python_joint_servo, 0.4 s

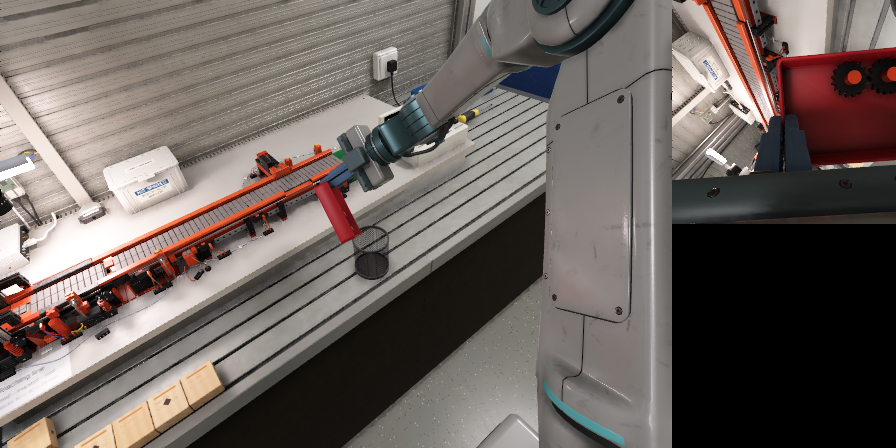R joints 49 39 21 99 57 48 5, 626 -172 182, 56 56 -61, -76 6 -65, 2. Torso joints 580. Camera 134 108 591, 64 -37 -68, -58 -81 -10
arm.servo_j([0.858, 0.688, 0.363, 1.721, 0.990, 0.837, 0.092])
arm.gripper.move(0.002)
torso.move(0.580)

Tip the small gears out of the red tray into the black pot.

arm.servo_j([0.899, 0.718, 0.383, 1.710, 1.019, 0.883, 0.060])
arm.gripper.move(0.000)
